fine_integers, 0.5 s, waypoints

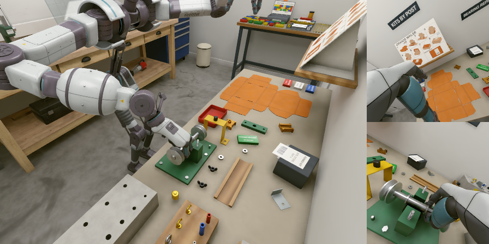R 639 -519 64, 2 10 -99, 99 -15 0, 0, tips 24 56 150, 33 71 154, 8 57 151. L 660 163 462, 0 0 -100, -100 0 0, 119, tips 22 14 152, 30 -130 154, 6 -130 154. Base. Camera 876 -1007 656, -32 71 -63, 91 42 0
63891,-51950,6368,-23294,-20057,-1228,0,2370,5640,15028,3332,7147,15356,799,5682,15124,66009,16305,46209,22187,-22199,53,11900,2151,1364,15191,2991,-12961,15359,582,-13013,15448,0,0,0

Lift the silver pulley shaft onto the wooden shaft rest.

63840,-51770,9958,-22919,-19569,-2271,0,2617,8406,13594,3032,5447,14755,730,4949,14710,65920,16384,46185,22189,-22198,57,11900,2151,1364,15191,2991,-12961,15359,582,-13013,15448,-9,-5,1
